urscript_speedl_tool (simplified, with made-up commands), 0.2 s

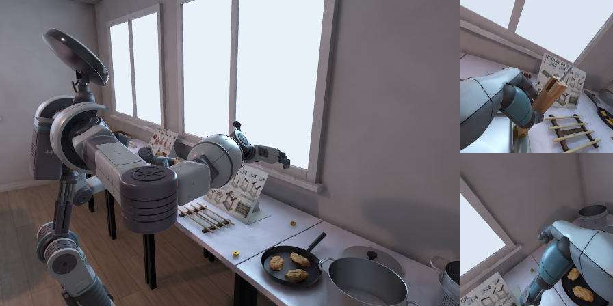R 157 339 1150, 9 56 82, 99 0 -11, 119, tips 22 -21 148, 30 137 149, 6 137 151. L -315 601 1730, 57 51 -65, -76 3 -65, 24, tips 21 -35 153, 29 -78 155, 6 -79 154. Base. Camera 1577, 1 26 97, 100 -3 0

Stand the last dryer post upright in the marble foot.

right: speedl(in_tool([0.000, 0.000, 0.000, 0.00, 0.00, 0.00]), a=5)
right: rq_move(1)
right: set_thumb([0.000, 0.000, 0.000])
right: set_index([0.000, 0.000, 0.000])
right: set_middle([0.000, 0.000, 0.000])
left: speedl(in_tool([-0.017, -0.010, 0.021, -0.03, -0.05, -0.04]), a=5)
left: rq_move(236)
left: set_thumb([0.000, 0.000, 0.000])
left: set_index([0.000, 0.000, 0.000])
left: set_middle([0.000, 0.000, 0.000])
set_base([0.000, 0.000, 0.00])
